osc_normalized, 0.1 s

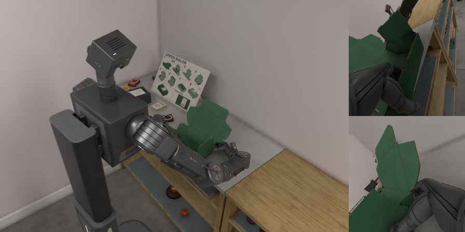R 530 -148 54, -41 89 -21, 91 36 -21, 81, tips 13 -5 103, 18 89 104, 4 89 105, -11 90 102, -24 88 86. L 402 -8 14, 0 -4 -100, -70 72 -3, 55, tips 13 -5 104, 18 -73 106, 4 -73 105, -10 -74 102, -24 -76 91. Base. Camera -383 -779 1053, 57 57 -59, 71 -70 0

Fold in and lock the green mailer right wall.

[-0.051, -0.002, 0.008, -0.068, -0.063, -0.013, -1.00, 0.000, 0.000, 0.000, 0.000, 0.000, 0.000, 0.000, 0.000, 0.000, 0.000, 0.000, 0.000, 0.000, 0.000, 0.000, 0.000, 0.000, 0.000, 0.000, 0.000, 0.000, -0.56, 0.000, 0.000, 0.000, 0.000, 0.000, 0.000, 0.000, 0.000, 0.000, 0.000, 0.000, 0.000, 0.000, 0.000, 0.000, 0.000, 0.000, 0.000]
